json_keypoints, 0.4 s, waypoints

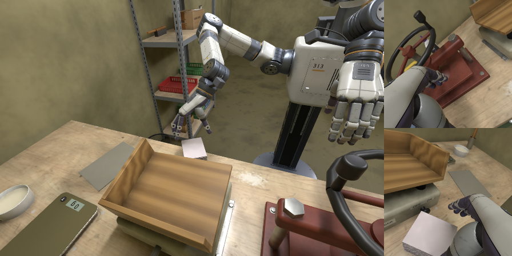R 579 -428 124, 29 19 -94, 56 -83 0, 96, tips 15 -12 123, 21 106 124, 4 106 125, -13 107 122, -28 104 102. L 562 -57 246, 0 0 -100, -100 0 0, 96, tips 15 12 123, 21 -106 124, 4 -106 125, -13 -107 122, -28 -104 102. Base. Camera 1003 -207 519, -70 -37 -61, -41 91 -8
{"right": {"points": [544.8, -451.0, 236.5, 546.9, -380.1, 123.7, 611.3, -476.6, 123.9], "thumb": [15.0, -12.0, 123.1], "index": [21.1, 105.7, 124.2], "middle": [3.9, 106.3, 125.3], "ring": [-12.6, 106.7, 121.6], "little": [-28.2, 104.4, 102.2]}, "left": {"points": [562.3, -57.2, 365.8, 504.3, -57.3, 245.7, 620.3, -57.2, 245.8], "thumb": [15.1, 12.0, 123.1], "index": [21.1, -105.7, 124.2], "middle": [4.0, -106.2, 125.3], "ring": [-12.5, -106.9, 121.6], "little": [-28.1, -104.4, 102.2]}, "base": [0.0, 0.0, 0.000]}

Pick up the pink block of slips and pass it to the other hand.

{"right": {"points": [550.2, -455.3, 163.6, 552.9, -384.5, 50.7, 616.5, -481.5, 50.9]}, "left": {"points": [562.5, -57.2, 365.6, 504.5, -57.3, 245.6, 620.5, -57.2, 245.6]}}
